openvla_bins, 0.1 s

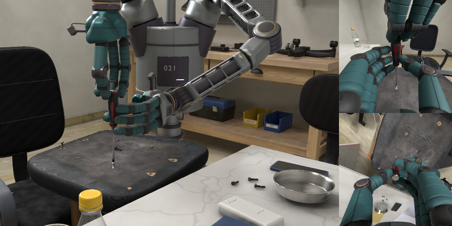R -188 -73 1251, -1 97 24, 18 -24 95, 19, tips 0 -24 231, 37 8 232, 0 23 234, -37 16 234. L -166 16 1281, -60 19 -78, -80 -16 58, 18, tips 0 26 232, 37 -26 234, 0 -20 235, -37 -14 234. Camera 461, 1 -97 -25

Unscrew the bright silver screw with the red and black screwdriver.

128 128 128 128 123 126 5 128 128 128 128 128 128 128 128 128 128 128 128 128 128 128 128 128 128 4 128 128 128 128 128 128 128 128 128 128 128 128
